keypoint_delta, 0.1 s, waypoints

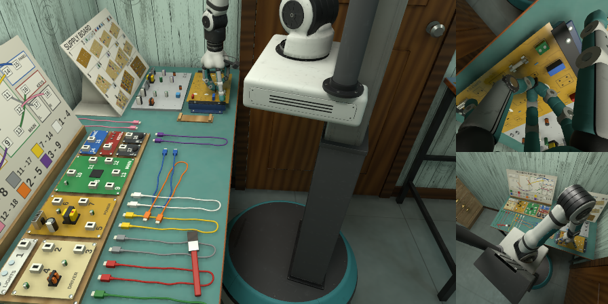R -41 619 1181, 0 100 0, -100 0 7, 2, tips 0 -7 146, 100 -32 140, 7 8 146, -5 7 147, -100 -33 140. Base. Camera 1461, 1 62 78, 100 -1 0

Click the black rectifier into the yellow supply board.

R500505501508500500494500499t500522484i500500500m488484487r513483485l500500500 B500500500
